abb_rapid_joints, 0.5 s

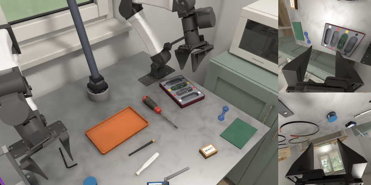R joints -11 -43 143 34 76 -3, 295 -307 1016, 73 10 -68, -1 99 13, 75. L joints -18 -40 129 68 80 64, 241 287 1046, 41 -5 -91, -89 16 -42, 75. Camera 697 -358 1586, -57 49 -66, 65 76 0
T_ROB_R: MoveAbsJ [-11.4,-43.3,143.1,34.5,75.9,-2.9], vmax, fine, tool0;
T_ROB_R: g_MoveTo 75.0;
T_ROB_L: MoveAbsJ [-18.1,-39.7,129.2,67.8,79.9,63.9], vmax, fine, tool0;
T_ROB_L: g_MoveTo 75.0;

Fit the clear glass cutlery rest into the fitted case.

Stop;
